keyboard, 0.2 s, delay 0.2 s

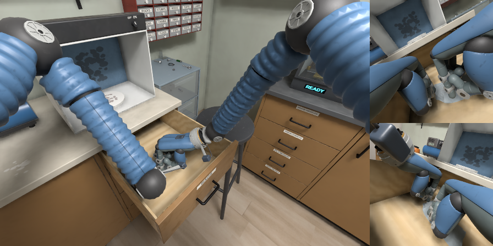R -103 645 445, -32 94 -15, -91 -25 33, 0, tips 37 70 129, 32 77 198, 11 70 119, -18 64 107. L -190 645 435, -10 96 27, 63 27 -73, 0, tips 37 -70 129, 32 -76 198, 10 -70 120, -19 -64 107. Camera 1324, 0 64 77, 100 0 0

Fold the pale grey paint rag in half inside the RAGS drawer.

L> a1 r1 w2
